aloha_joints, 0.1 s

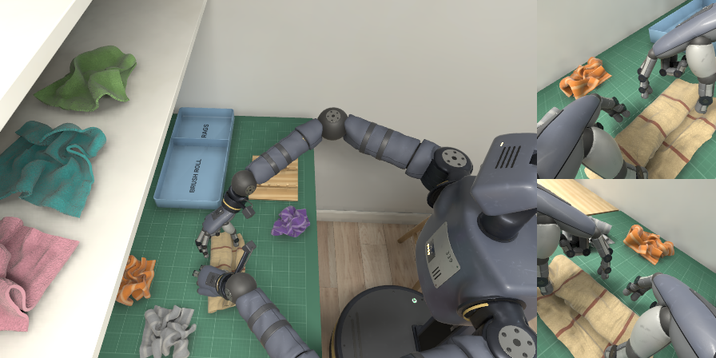R joints 94 32 -110 71 107 -33 17, 680 -108 818, -11 29 -95, 93 37 1, 78, tips 15 0 124, 24 94 126, 6 94 125, -10 41 66, -21 40 60. L joints 87 20 -98 72 77 -41 48, 672 -7 819, -8 -30 -95, -96 28 -1, 77, tips 15 -1 125, 24 -92 125, 7 -92 125, -10 -40 66, -22 -39 60. Torso joints 567. Base. Camera 513 447 1840, 3 -63 -78, -100 -4 0
[1.526, 0.357, -1.717, 1.259, 1.346, -0.715, 0.841, 0.80, 0.015, -0.001, 0.125, 0.024, -0.092, 0.125, 0.007, -0.092, 0.125, -0.010, -0.040, 0.066, -0.022, -0.039, 0.060, 1.635, 0.555, -1.921, 1.241, 1.869, -0.580, 0.293, 0.82, 0.015, 0.000, 0.124, 0.024, 0.094, 0.126, 0.006, 0.094, 0.125, -0.010, 0.041, 0.066, -0.021, 0.040, 0.060, 0.567, 0.000, 0.000, 0.000]

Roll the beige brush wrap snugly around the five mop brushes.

[1.513, 0.348, -1.714, 1.236, 1.366, -0.719, 0.819, 0.76, 0.015, -0.006, 0.125, 0.024, -0.090, 0.125, 0.007, -0.089, 0.124, -0.010, -0.040, 0.065, -0.021, -0.039, 0.059, 1.619, 0.547, -1.913, 1.222, 1.875, -0.591, 0.268, 0.77, 0.015, 0.005, 0.124, 0.024, 0.092, 0.126, 0.006, 0.090, 0.125, -0.010, 0.041, 0.065, -0.022, 0.040, 0.059, 0.567, 0.000, 0.000, 0.000]
